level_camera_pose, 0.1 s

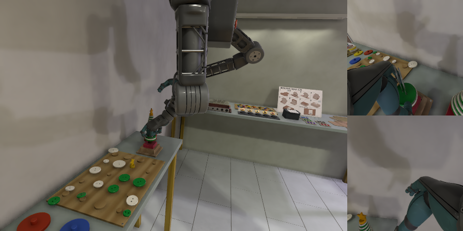R -29 214 1154, -44 79 -42, -86 -24 45, 96, tips 15 -12 123, 21 106 124, 4 106 125, -13 107 122. L -96 400 888, -20 93 31, 79 -3 62, 31, tips 15 -15 109, 16 -78 108, 7 -45 63, -10 -43 56. Base. Camera 479, 2 30 95, 100 -7 0
R493553539456579458414476545096t500500500i500500500m500500500r500500500 L476600472480593531579497562031t500500500i500500500m500500500r500500500 B500500500

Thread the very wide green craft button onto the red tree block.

L476600472480593531579497562016t501490497i501510497
